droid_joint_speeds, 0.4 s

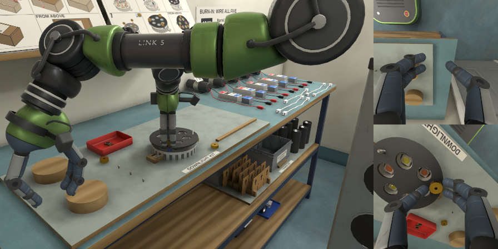R joints -50 8 71 -38 -86 -77, 393 46 79, -2 1 -100, -66 75 2, 26, tips 0 -22 145, 12 21 147, -12 21 146. L joints 28 -19 106 -36 -68 -115, 313 414 134, 0 0 -100, 8 100 0, 36, tips 0 27 146, 12 -26 147, -12 -26 146. Torso joints 834. Base. Camera -129 582 425, 60 -71 -38, -76 -65 0

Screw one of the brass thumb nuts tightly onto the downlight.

[0.19, -0.31, 0.34, 0.58, 1.27, -2.09, 0.87, 0.000, 0.012, 0.000, 0.000, -0.015, 0.000, 0.000, -0.010, 0.000, 0.00, 0.00, 0.00, 0.00, 0.00, 0.00, 0.71, 0.000, 0.000, 0.000, 0.000, 0.000, 0.000, 0.000, 0.000, 0.000, 0.000, 0.000, 0.000, 0.000]
